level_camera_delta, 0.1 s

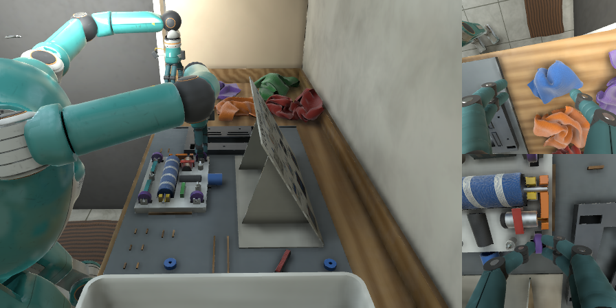R -92 548 1000, 2 100 -3, -1 3 100, 7, tips 0 -13 145, 12 12 146, -12 11 146. L -210 471 1386, 0 100 0, 21 0 98, 99, tips 0 59 146, 12 -58 146, -12 -58 147. Base. Camera 606, 0 49 87, 100 0 0

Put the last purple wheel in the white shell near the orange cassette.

R500501500500500500493t500501500i500500501m500500501 L500500500500500500501t500500500i500500501m500500500 B500500500
